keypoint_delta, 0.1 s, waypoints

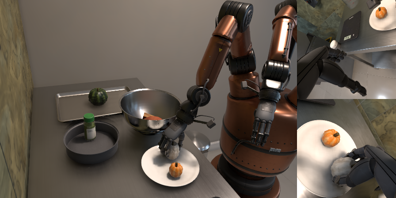R 121 551 645, 3 100 2, -81 3 -58, 42, tips 13 11 104, 17 65 105, 3 66 105, -10 61 102. L 386 450 635, 0 100 0, 39 0 92, 81, tips 13 10 103, 18 -89 104, 3 -89 105, -11 -90 102. Camera 590, 3 47 88, 100 -6 0

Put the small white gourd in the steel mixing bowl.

R498433503488501491511500507t500517497i500490498m500493498r500498500 L500499500
